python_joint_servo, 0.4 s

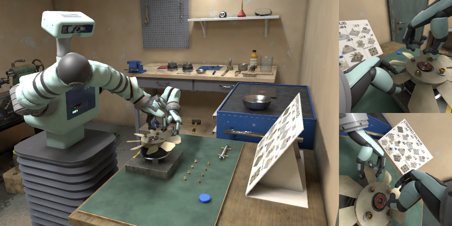R joints 117 42 -98 118 87 -78 123, 453 0 166, 1 0 -100, 99 16 1, 9, tips 14 24 90, 14 55 91, 6 36 62. L joints 38 42 -23 114 92 -78 62, 463 74 120, -26 -59 -76, -92 40 0, 19, tips 12 -17 105, 13 -61 105, 5 -36 63. Torso joints 246. Base. Camera 885 -912 583, -37 87 -32, 93 37 -4
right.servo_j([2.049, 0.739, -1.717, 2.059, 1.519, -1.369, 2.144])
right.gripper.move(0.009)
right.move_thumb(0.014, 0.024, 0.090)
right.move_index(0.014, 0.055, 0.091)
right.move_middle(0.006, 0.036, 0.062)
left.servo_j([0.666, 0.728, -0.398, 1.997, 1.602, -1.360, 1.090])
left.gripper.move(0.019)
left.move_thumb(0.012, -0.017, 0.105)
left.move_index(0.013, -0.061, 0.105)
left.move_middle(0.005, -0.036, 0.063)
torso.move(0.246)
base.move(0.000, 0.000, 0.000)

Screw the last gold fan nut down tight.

right.servo_j([1.968, 0.842, -1.646, 2.112, 1.436, -1.195, 1.770])
right.gripper.move(0.010)
right.move_index(0.014, 0.055, 0.092)
right.move_middle(0.006, 0.036, 0.061)
left.servo_j([0.667, 0.728, -0.399, 1.997, 1.604, -1.361, 1.090])
left.gripper.move(0.004)
left.move_thumb(0.012, -0.020, 0.105)
left.move_index(0.013, -0.057, 0.105)
